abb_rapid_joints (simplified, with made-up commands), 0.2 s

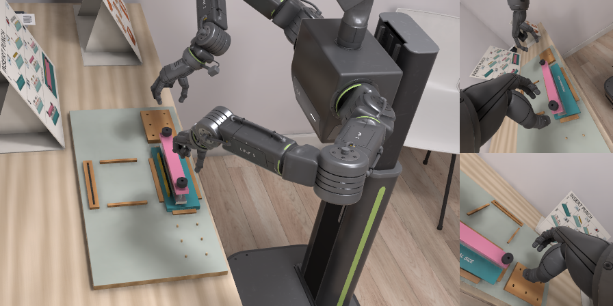R joints 120 44 -120 133 62 -71 98, 454 -130 186, 0 0 -100, 100 -6 0, 44, tips 13 11 104, 20 68 105, 5 68 105, -8 34 56, -18 33 50. L joints 111 56 -113 116 113 -45 -24, 455 126 186, 0 0 -100, -28 96 0, 44, tips 13 -11 104, 20 -67 105, 5 -68 106, -8 -34 55, -18 -33 50. Torso joints 689. Base. Camera 827 1305 1208, -29 -73 -62, -96 26 14
T_ROB_R: MoveAbsJ [120.3,44.0,-119.7,132.8,61.7,-71.3,98.3], v10, fine, tool0;
T_ROB_R: g_MoveTo 44.3;
T_ROB_R: Set_thumb [12.6,10.7,104.1];
T_ROB_R: Set_index [20.2,67.6,105.1];
T_ROB_R: Set_middle [5.4,67.8,104.9];
T_ROB_R: Set_ring [-8.1,33.6,55.6];
T_ROB_R: Set_little [-17.9,32.8,50.1];
T_ROB_L: MoveAbsJ [111.1,55.8,-112.9,115.8,112.5,-45.1,-23.9], v10, fine, tool0;
T_ROB_L: g_MoveTo 44.0;
T_ROB_L: Set_thumb [13.0,-10.9,104.5];
T_ROB_L: Set_index [19.7,-67.3,104.9];
T_ROB_L: Set_middle [5.0,-67.7,105.6];
T_ROB_L: Set_ring [-8.0,-33.8,55.5];
T_ROB_L: Set_little [-17.9,-32.7,49.9];
Set_torso [688.6];
Set_base [0.0,0.0,0.0];

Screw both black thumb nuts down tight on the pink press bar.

Stop;
